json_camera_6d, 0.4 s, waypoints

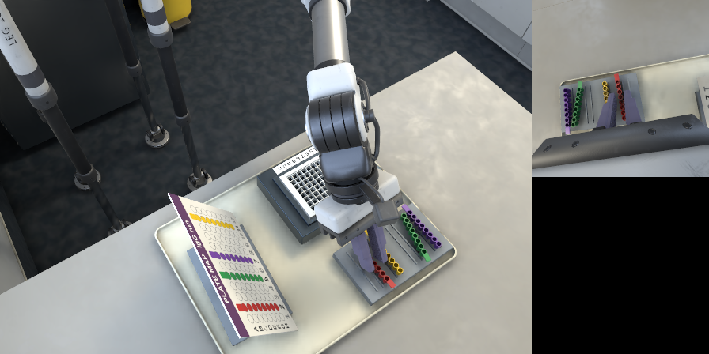R 155 117 676, 31 82 48, -81 49 -31, 15. Camera 679, 0 -52 -85
{"arm": {"position": [0.155, 0.117, 0.676], "rotation": [0.492, 0.297, -0.818, -0.814, 0.490, -0.312], "gripper": 0.015}}

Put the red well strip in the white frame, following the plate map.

{"arm": {"position": [0.155, 0.116, 0.675], "rotation": [0.492, 0.297, -0.818, -0.814, 0.490, -0.312], "gripper": 0.007}}
